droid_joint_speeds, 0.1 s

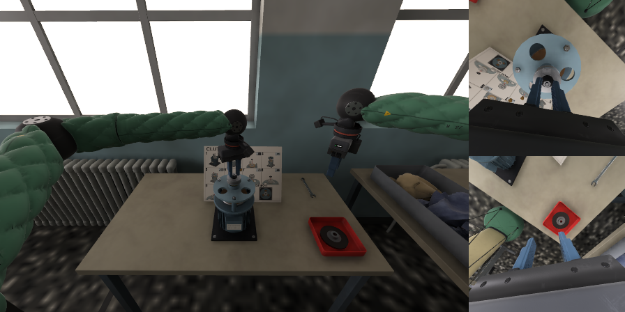R joints 116 65 -107 122 -78 90 6, 634 -329 372, 0 0 -100, 77 -64 0, 46. L joints 95 30 -93 106 94 -88 99, 722 -1 292, 0 0 -100, -39 92 0, 20. Torso joints 683. Base. Head 0 30. Camera 154 -3 706, 86 0 -51, 0 -100 0

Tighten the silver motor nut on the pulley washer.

[-0.01, 0.00, 0.00, 0.00, -0.01, -0.01, 0.00, 0.58, 0.01, -0.02, -0.03, -0.03, 0.02, -0.04, 2.11, 0.82, 0.007, 0.000, 0.000, 0.00, 0.00, 0.00]
